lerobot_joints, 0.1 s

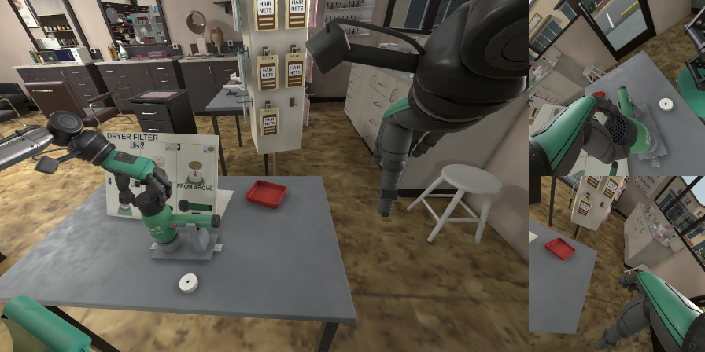R joints 121 35 -84 120 -100 94 -96, 425 -25 355, 0 0 -100, 100 0 0, 96, tips 15 -12 123, 21 106 124, 4 106 125, -13 107 122, -28 104 102. L joints 126 99 -115 94 120 -78 -67, 397 466 193, -2 0 -100, -49 87 1, 51, tips 15 -13 124, 24 -78 126, 6 -79 125, -9 -40 59, -21 -40 53. Torso joints 236. Base. Camera 144 34 543, 74 33 -59, 37 -93 -5
{"right_j1.pos": 121.5, "right_j2.pos": 34.6, "right_j3.pos": -84.2, "right_j4.pos": 119.9, "right_j5.pos": -100.2, "right_j6.pos": 93.8, "right_j7.pos": -95.6, "right_grip.pos": 100, "right_thumb_x.pos": 15.0, "right_thumb_y.pos": -12.0, "right_thumb_z.pos": 123.1, "right_index_x.pos": 21.1, "right_index_y.pos": 105.6, "right_index_z.pos": 124.2, "right_middle_x.pos": 4.0, "right_middle_y.pos": 106.3, "right_middle_z.pos": 125.3, "right_ring_x.pos": -12.5, "right_ring_y.pos": 106.7, "right_ring_z.pos": 121.6, "right_little_x.pos": -28.1, "right_little_y.pos": 104.4, "right_little_z.pos": 102.2, "left_j1.pos": 125.9, "left_j2.pos": 99.1, "left_j3.pos": -115.2, "left_j4.pos": 94.4, "left_j5.pos": 119.7, "left_j6.pos": -78.4, "left_j7.pos": -67.2, "left_grip.pos": 53, "left_thumb_x.pos": 14.8, "left_thumb_y.pos": -13.0, "left_thumb_z.pos": 124.5, "left_index_x.pos": 23.8, "left_index_y.pos": -78.4, "left_index_z.pos": 125.5, "left_middle_x.pos": 5.8, "left_middle_y.pos": -79.0, "left_middle_z.pos": 125.3, "left_ring_x.pos": -9.4, "left_ring_y.pos": -39.9, "left_ring_z.pos": 58.6, "left_little_x.pos": -21.2, "left_little_y.pos": -40.4, "left_little_z.pos": 52.9, "t1.pos": 236.3, "forward.pos": 0.0, "left.pos": 0.0, "turn_left.pos": 0.0}

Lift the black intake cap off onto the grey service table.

{"right_j1.pos": 121.6, "right_j2.pos": 34.6, "right_j3.pos": -84.1, "right_j4.pos": 119.9, "right_j5.pos": -100.1, "right_j6.pos": 93.9, "right_j7.pos": -95.6, "right_grip.pos": 100, "right_thumb_x.pos": 14.9, "right_thumb_y.pos": -12.0, "right_thumb_z.pos": 123.1, "right_index_x.pos": 21.1, "right_index_y.pos": 105.6, "right_index_z.pos": 124.3, "right_middle_x.pos": 3.9, "right_middle_y.pos": 106.3, "right_middle_z.pos": 125.3, "right_ring_x.pos": -12.6, "right_ring_y.pos": 106.7, "right_ring_z.pos": 121.6, "right_little_x.pos": -28.2, "right_little_y.pos": 104.3, "right_little_z.pos": 102.2, "left_j1.pos": 124.3, "left_j2.pos": 108.7, "left_j3.pos": -111.0, "left_j4.pos": 107.3, "left_j5.pos": 105.2, "left_j6.pos": -66.6, "left_j7.pos": -37.4, "left_grip.pos": 38, "left_thumb_x.pos": 17.7, "left_thumb_y.pos": -43.0, "left_thumb_z.pos": 118.3, "left_index_x.pos": 22.1, "left_index_y.pos": -62.9, "left_index_z.pos": 123.2, "left_middle_x.pos": 5.5, "left_middle_y.pos": -62.6, "left_middle_z.pos": 121.2, "left_ring_x.pos": -10.4, "left_ring_y.pos": -41.0, "left_ring_z.pos": 57.4, "left_little_x.pos": -21.2, "left_little_y.pos": -41.4, "left_little_z.pos": 51.4, "t1.pos": 235.9, "forward.pos": 0.1, "left.pos": 0.0, "turn_left.pos": 0.0}
